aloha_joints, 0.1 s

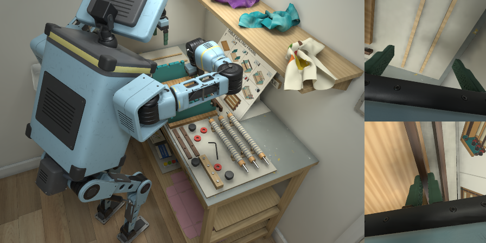R joints 123 28 -99 97 -96 84 5, 543 -126 87, 12 -8 -99, 89 -42 14, 11. L joints 128 30 -93 71 -84 93 -157, 624 216 171, 0 0 -100, 29 96 0, 110. Torso joints 367. Base. Camera -424 -800 992, 55 44 -71, 65 -76 3
[2.236, 0.524, -1.629, 1.233, -1.458, 1.624, -2.733, 1.00, 2.151, 0.489, -1.723, 1.692, -1.677, 1.474, 0.087, 0.10, 0.367, 0.000, 0.000, 0.000]

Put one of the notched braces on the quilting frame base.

[2.236, 0.524, -1.629, 1.233, -1.458, 1.624, -2.732, 1.00, 2.150, 0.497, -1.723, 1.699, -1.680, 1.471, 0.087, 0.08, 0.367, 0.000, 0.000, 0.000]
